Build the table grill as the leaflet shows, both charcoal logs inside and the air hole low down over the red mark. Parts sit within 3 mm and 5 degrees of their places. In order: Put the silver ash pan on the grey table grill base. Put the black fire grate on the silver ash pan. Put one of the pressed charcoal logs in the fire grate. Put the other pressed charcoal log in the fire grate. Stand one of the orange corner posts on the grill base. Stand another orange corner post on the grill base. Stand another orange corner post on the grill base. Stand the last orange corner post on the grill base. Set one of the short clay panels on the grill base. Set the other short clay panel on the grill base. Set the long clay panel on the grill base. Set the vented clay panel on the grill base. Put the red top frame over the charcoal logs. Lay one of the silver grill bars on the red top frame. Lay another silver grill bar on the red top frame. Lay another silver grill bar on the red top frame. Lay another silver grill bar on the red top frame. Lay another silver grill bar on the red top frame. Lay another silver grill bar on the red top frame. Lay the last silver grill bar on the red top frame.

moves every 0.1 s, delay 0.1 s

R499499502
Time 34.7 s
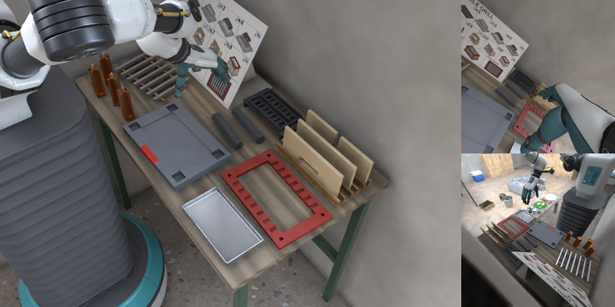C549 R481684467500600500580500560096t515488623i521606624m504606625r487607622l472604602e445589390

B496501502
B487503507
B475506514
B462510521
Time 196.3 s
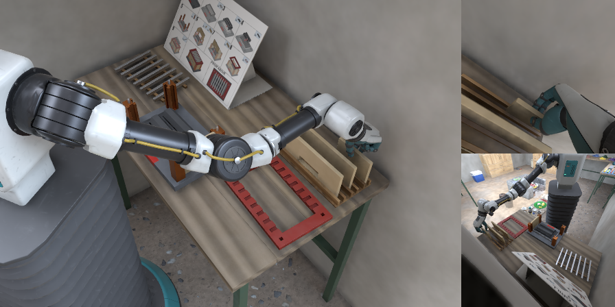C549 R587742464500600500581500559008t515536625i524559626m506559625r490541565l479539558e496687412

R498469499r500500497l501501498
R498457499l501501498
R496448500500499500500r500500497l500501498
R493443502500496500500
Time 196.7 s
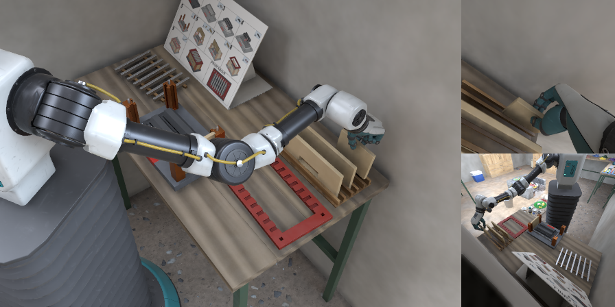C549 R587731464500600500581500559008t515536624i524559625m507559626r490541561l479540555e498686408

R484446506500492500500t501511497m499493497r500500497l500500498
R474451511500488499500
R464458516499486499500r499501497l500501498
R457466519499486499500
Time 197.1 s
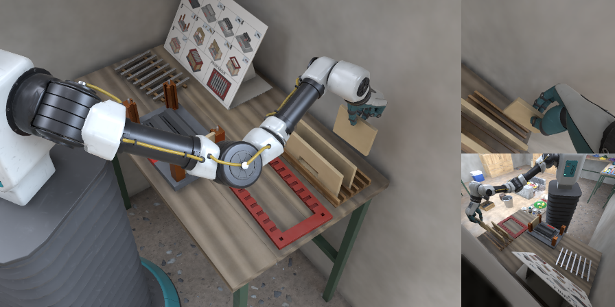C549 R580707467502600500572499569008t515536625i524558625m506558626r491541558l479540553e501681401

R452474522500485500500
R451481523500485500500
R449486524500484500500m500494497r500502499l500500499
R448490525500484499500
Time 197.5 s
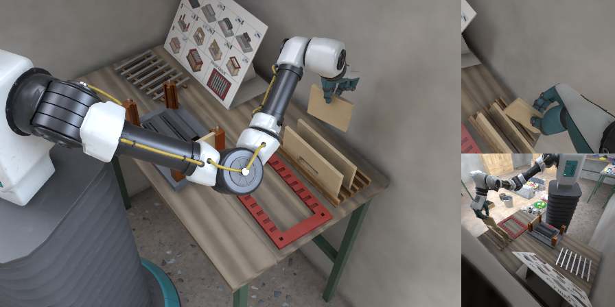C549 R563698475503600500558499581008t515536625i524558625m506558626r490541557l478542552e501682398

R448494525500484499500
R448498525500484500500
R447502525500484500500
R448507525500484499500
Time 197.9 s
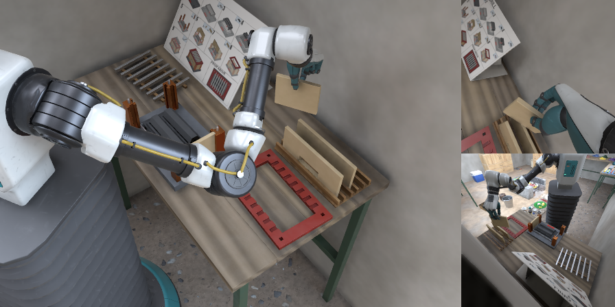C549 R541696485504600500538498593008t515536625i524558625m506558626r490543556l478542551e497688401

R450514524500484499500
R454522522499485499500
R460530519499486500500
R470535514500488500500
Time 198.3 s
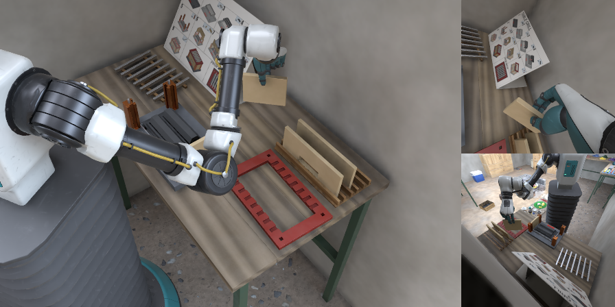C549 R521703495506600501516498599008t515536625i524558625m506558626r490543556l478542551e486699412

R480538509500490500500
R489535504500493499500
R494524501500496499500
R497510500501498500500
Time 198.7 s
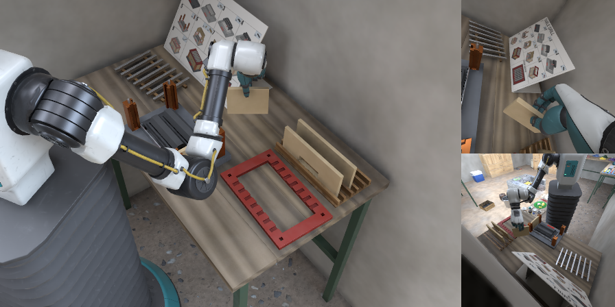C549 R512719499506600501501499600008t516536625i524558625m506558626r490543556l478542551e476707413

hold
R499497500500500500500
hold
hold
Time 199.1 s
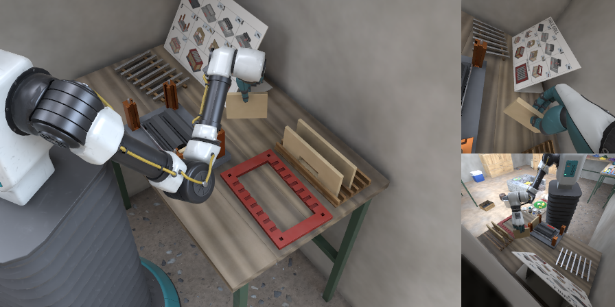C549 R511722499506600502499499600008t516536625i524558625m506558626r490543556l478542551e476708412

R499495500
R499488500e501490498
R499480499e501481498
R499474499e501475498
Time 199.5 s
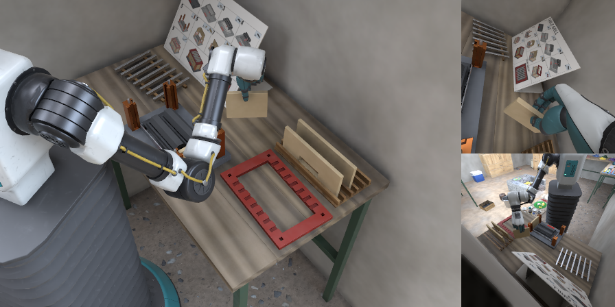C549 R511720500506600501499499600008t516536625i524558625m506558626r490543556l478542551e476707413

R498477499e500477498
R498482500e499480498
R498490500e499488498
hold
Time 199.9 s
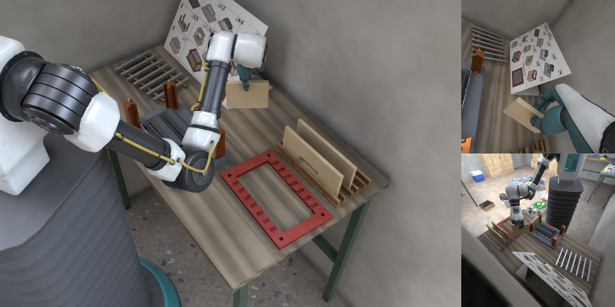C549 R511711499506600501499499600008t516536625i524558625m506558626r490543556l478542551e475698413

hold
hold
hold
R499497500
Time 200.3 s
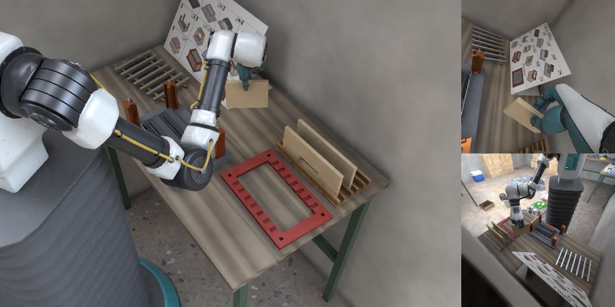C549 R511711499506600501499499600008t516536625i524558625m506558626r490543556l478542551e475697413

B495502508
B483504524
B470507542
B462509554
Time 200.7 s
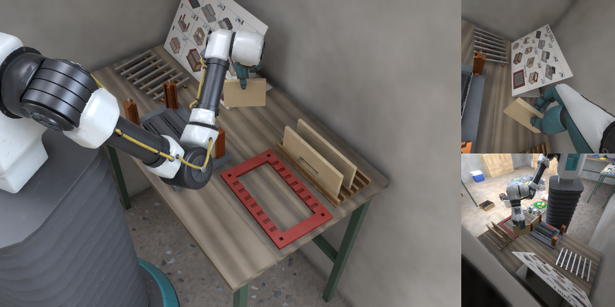C549 R508711502506600501496499600008t516536625i524558625m506558626r490543556l478542551e473697413

B458510558
B460510556
B468508545
B481505528
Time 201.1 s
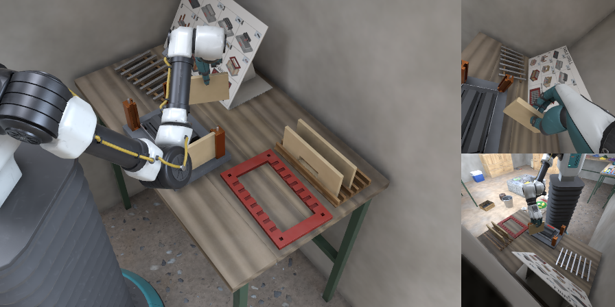C549 R480710504506600503480498598008t516536625i524558625m506558626r490543556l478542551e462697413

hold
hold
hold
hold
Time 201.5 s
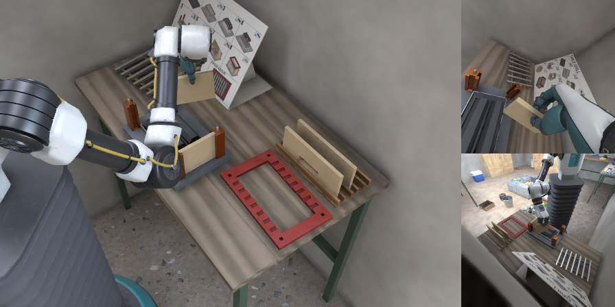C549 R473711506506600503475499597008t516536625i524558625m506558626r490543556l478542551e459697413

hold
hold
hold
hold
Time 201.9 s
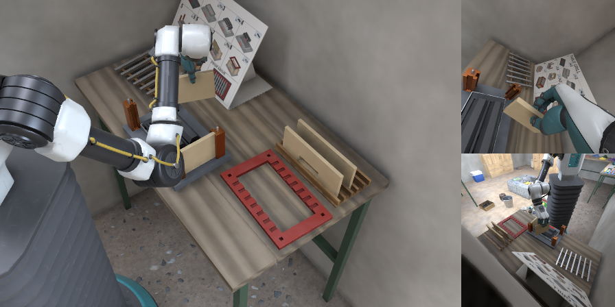C549 R473710506506600503475499597008t516536625i524558625m506558626r490543556l478542551e459697413

hold
hold
R487494503500496500500
R473490505500491499500
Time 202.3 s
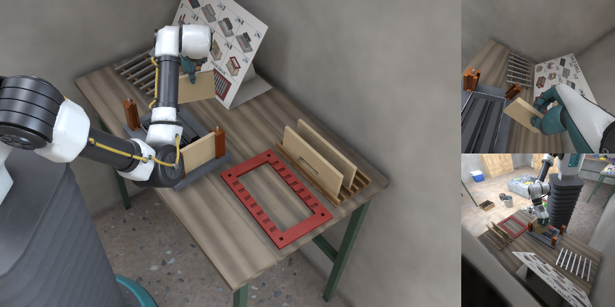C549 R473711506506600503475499597008t516536625i524558625m506558626r490543556l478542551e459697413

R461486508500488498500
R455485509500486499500
R453485510500485499500
R455487510500485499500
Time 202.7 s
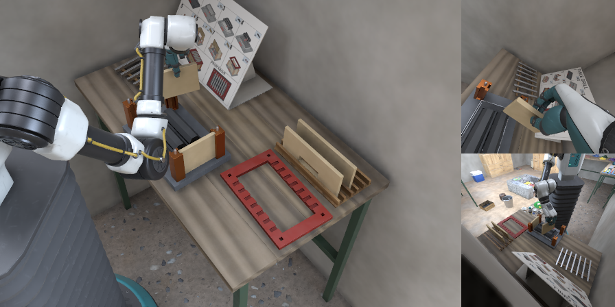C549 R459706509507600504460499592008t516535625i524558625m506558625r490543556l478542551e448699421

R459492508500487499500
R464496507500489499500
R475503504500492499500
R487508502500495500500
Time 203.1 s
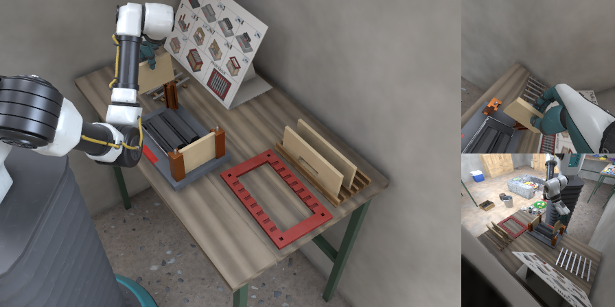C549 R442704513507600505443500582008t516535625i524558625m506558626r490543556l478542551e433699430

R495509500500497500500
R497504499
R498500499
hold
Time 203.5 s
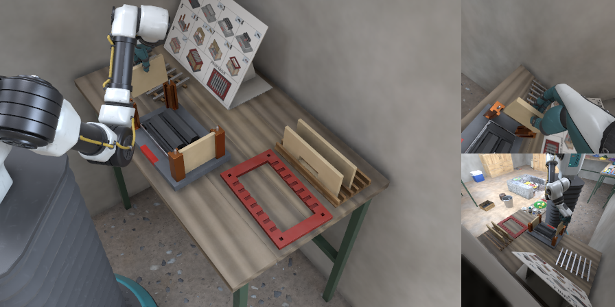C549 R439707514507600505439500579008t516535625i524558625m506558626r490543556l478542551e430699430

R498498500
hold
hold
R499498499
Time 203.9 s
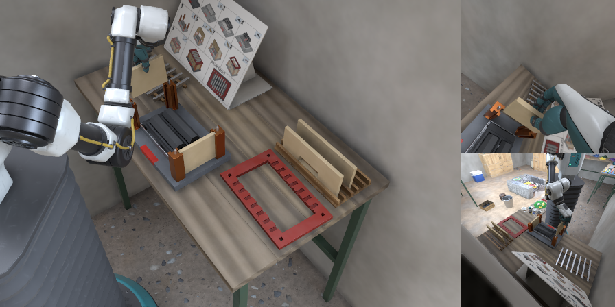C549 R438707514507600506439500579008t516535625i524558625m506558626r490543556l478542551e429699430

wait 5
R499499500
hold
hold
hold
R497498498500499499500
R497500497500498499500
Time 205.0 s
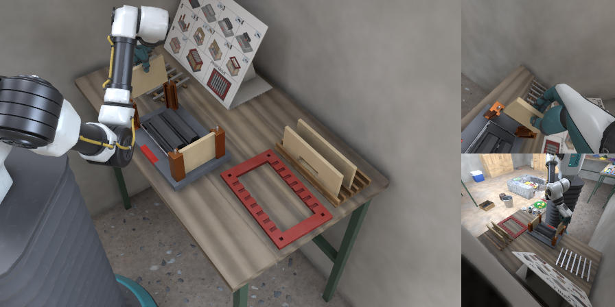C549 R439708514507600506439500579008t516535625i524558625m506558626r490543556l478542551e430699430

R496502497501498499500
R497503498501498498500
R497504499
R498505499
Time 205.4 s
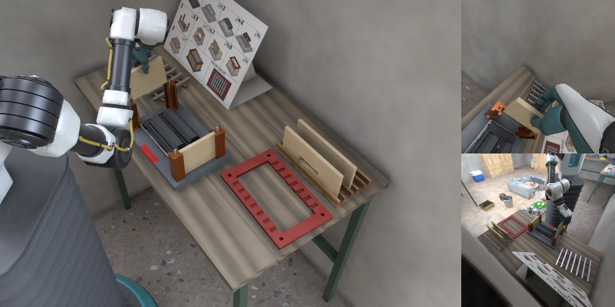C549 R438709513509599507437501577008t516535625i524558625m506558626r490543556l478542551e428700430

R497503497
R496501496499500501500t502511497
R498500499498500503500
R502500502497500505500
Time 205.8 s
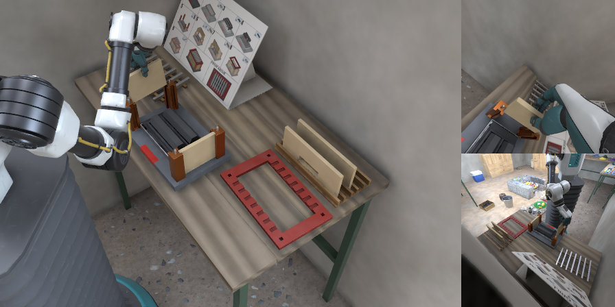C549 R437711513509599506436501577008t516535625i524558625m506558625r490543556l478542551e427701428

R504500503497500504500
R503501502497501504500
R502500501
hold
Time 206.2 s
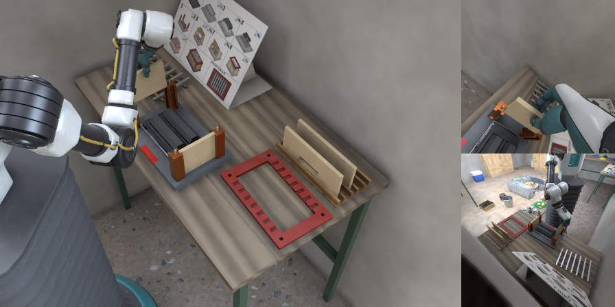C549 R438712514503600501437501577008t516535625i524558625m506558625r490543556l478542551e432699430

hold
R498498499
hold
hold
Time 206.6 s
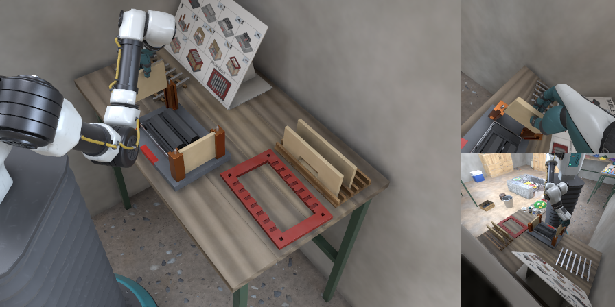C549 R438712514502600501437500578008t516535625i524558625m506558625r490543556l478542551e432699430

R499504500499499500500
R499510501499498500500
R499514500
R499516499
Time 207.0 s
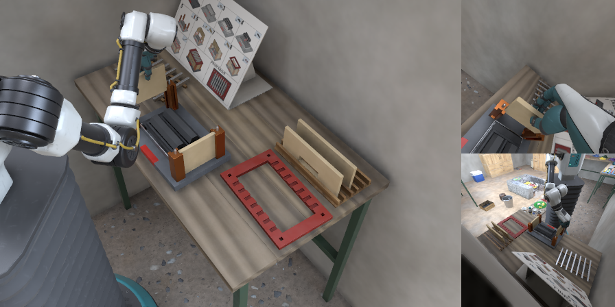C549 R439717514502600500435501576008t516535625i524558625m506558625r490543556l478542551e432700429

R499520499
R499522499
R498522499
R499521499
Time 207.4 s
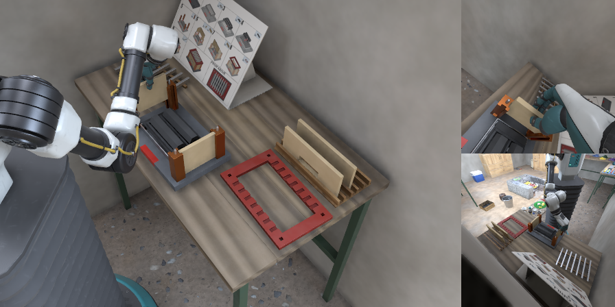C549 R439725514502600500435501576008t516535625i524558625m506558625r490543556l478542551e432701427

R499519499
R499515500
R498511500501500500500
R499509499
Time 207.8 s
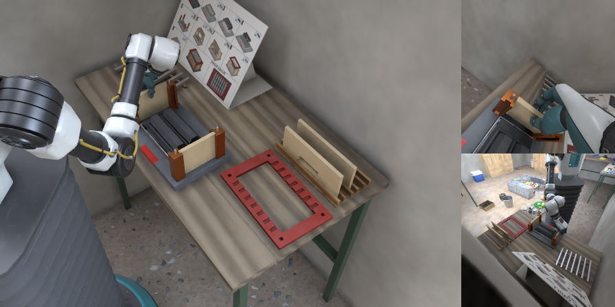C549 R439733514502600500435501576008t516535625i524558625m506558625r490543556l478542551e431702425

R499505499t500511497
R499503499
hold
R499500499
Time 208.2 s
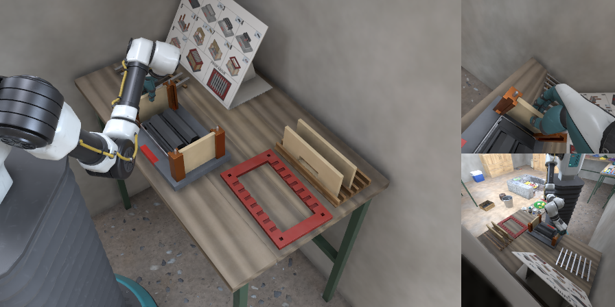C549 R439736514502600501435501576008t516535625i524558625m506558625r490543556l478542551e430703424

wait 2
R499500499t500508497i499496498m500496498
Rt500503499i500499499m500499499
Rt500499500i500501500m500501500
Rt500497500i500503500m500503500
Rt500495500i500505500m500505500
Rt500492500i500508500m500508500r500498504l501499504
Rt500495500i500504500m500505500r500499503l500499503
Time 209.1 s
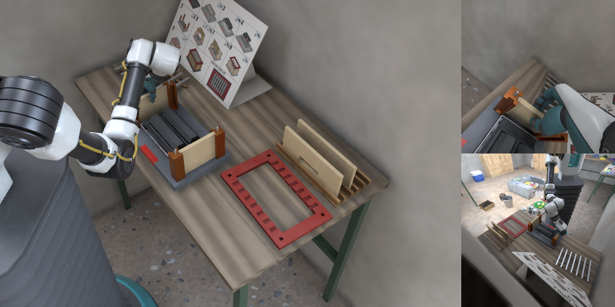C549 R439737514502600500435501576013t516533625i524561625m507561625r490543556l478542551e430703424

Rr500498507l501498506
Rr500499504l500499503
Rr500500504l500500503
Rr500500502l500500502
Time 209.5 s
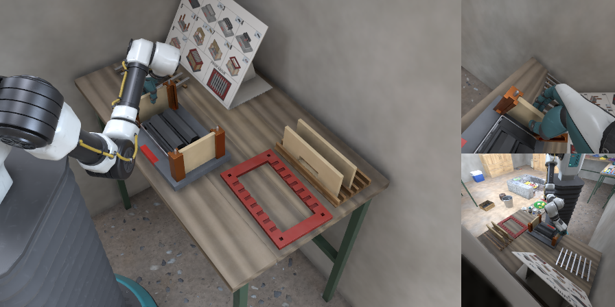C549 R439737514502600501435501576023t516528625i524566625m507566625r490541562l478540557e430703424

Rr500500502
Rr500500502
R499496500r500500502l501500501
R499487499r500499501
R501477498500501500500r500499501
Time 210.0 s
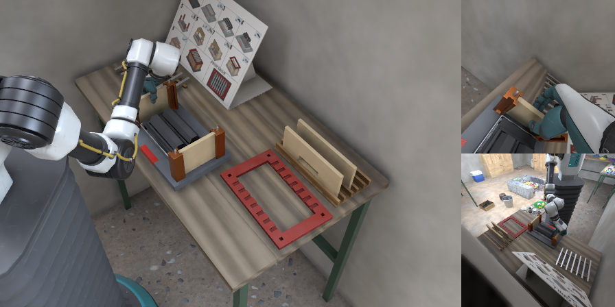C549 R439736514502600501435501576023t516527625i524566625m507566625r490541565l478539558e431703424

R513473494500507500500l500500501
R528475489500514500500
R542482484500517500500
R548488482500518501500
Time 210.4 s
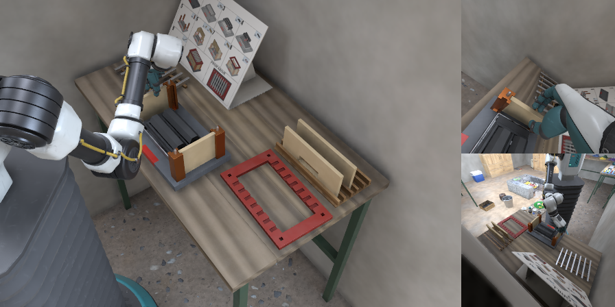C549 R445727512502600500443501583023t516527625i524566625m507566625r490540566l479539560e436703422

R551492481500518501500
R550494481500518500500
R550495481500518499500
R551496481500518500500
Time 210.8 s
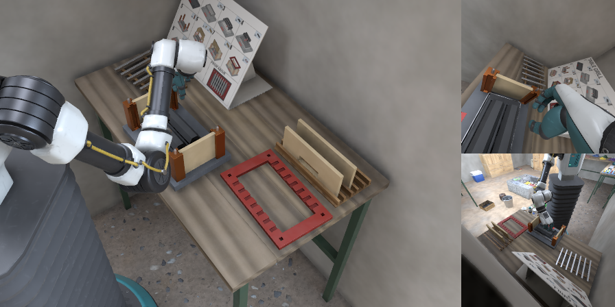C549 R466724505501600500467500594023t516527625i524566625m507566625r490540566l478539560e454701411

R551497482500518500500
R552497481500519500500
R551497481500519500500
R552498481500519499500
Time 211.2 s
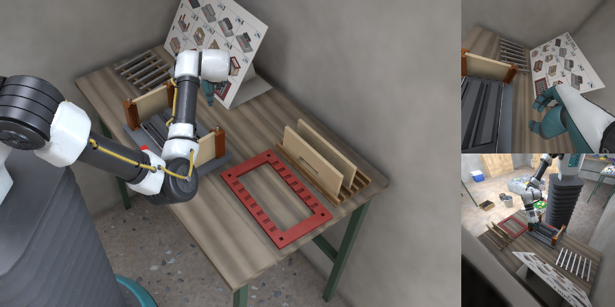C549 R488723498500600500493500600023t516527625i524566625m507566625r490540566l479539560e469693399

R551499482500518499500
R551499482500518500500
R550500481500519500500
R550500481500519499500
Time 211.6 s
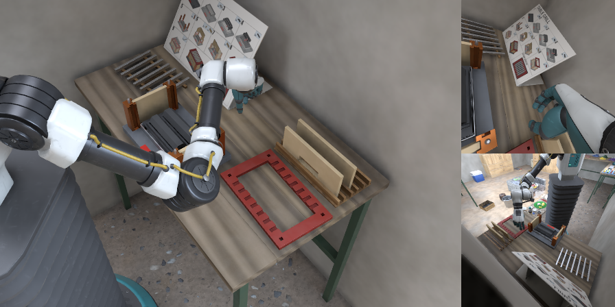C549 R511723490500600500521500598023t516527625i524566625m507566625r490540566l478539560e480684391

R551500481500519499500
R550500482500518500500
R551501482500518500500
R552503482500518499500
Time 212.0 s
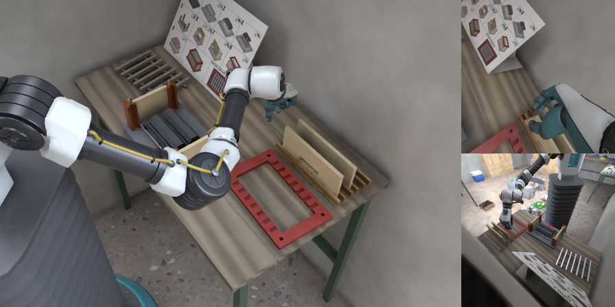C549 R533723482500600500546500589023t516527625i524566625m507566625r490540566l479539560e485678389

R551504482500518499500
R549505482500518499500
R544507484500516499500
R538510486500515499500
